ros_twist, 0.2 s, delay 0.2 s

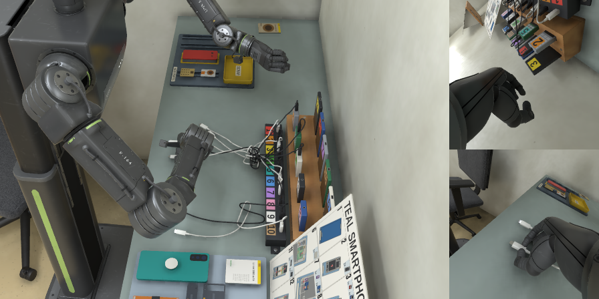R 249 55 5, -31 -3 -95, -9 100 0, 1, tips 16 29 91, 15 48 93, 6 38 52, -9 36 47, -18 35 43. L 548 294 191, 96 23 -14, -23 97 0, 6, tips 14 -26 90, 15 -53 92, 5 -37 62, -9 -34 55, -18 -32 50. Base. Camera 492 -991 1109, -7 70 -71, 99 11 0

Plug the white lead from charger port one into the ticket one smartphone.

right_twist: {linear: {x: 0.000, y: 0.000, z: 0.000}, angular: {x: 0.00, y: 0.00, z: 0.00}}
right_gripper: {position: 0.002}
right_thumb: {thumb_x: -0.002, thumb_y: -0.033, thumb_z: 0.013}
right_index: {index_x: -0.005, index_y: 0.032, index_z: 0.012}
right_middle: {middle_x: 0.000, middle_y: 0.000, middle_z: 0.000}
right_ring: {ring_x: 0.000, ring_y: 0.000, ring_z: 0.000}
right_little: {little_x: 0.000, little_y: 0.000, little_z: 0.000}
left_twist: {linear: {x: 0.000, y: 0.000, z: 0.000}, angular: {x: 0.00, y: 0.00, z: 0.00}}
left_gripper: {position: 0.006}
left_thumb: {thumb_x: 0.000, thumb_y: 0.000, thumb_z: 0.000}
left_index: {index_x: 0.000, index_y: 0.000, index_z: 0.000}
left_middle: {middle_x: 0.000, middle_y: 0.000, middle_z: 0.000}
left_ring: {ring_x: 0.000, ring_y: 0.000, ring_z: 0.000}
left_little: {little_x: 0.000, little_y: 0.000, little_z: 0.000}
cmd_vel: {linear: {x: 0.000, y: 0.000}, angular: {z: 0.00}}
